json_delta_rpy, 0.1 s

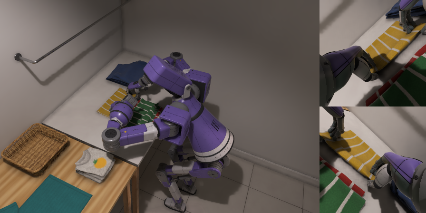R 490 -100 843, 6 0 -100, 98 21 6, 25, tips 15 27 124, 21 67 125, 4 67 125, -13 67 122. L 487 92 842, 6 0 -100, -98 21 -6, 24, tips 15 -27 125, 21 -67 126, 4 -66 125, -13 -68 122. Base. Camera -191 1063 2032, 27 -67 -69, -90 -42 5

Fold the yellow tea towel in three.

{"right": {"position": {"x": -2.8, "y": -0.1, "z": 0.2}, "rotation": {"roll": 0.0, "pitch": 0.7, "yaw": 0.0}, "ring": {"ring_x": 0.0, "ring_y": 1.2, "ring_z": 0.0}}, "left": {"position": {"x": -2.7, "y": 0.3, "z": -0.1}, "rotation": {"roll": 0.0, "pitch": 0.8, "yaw": 0.0}, "grip": 0.26}}
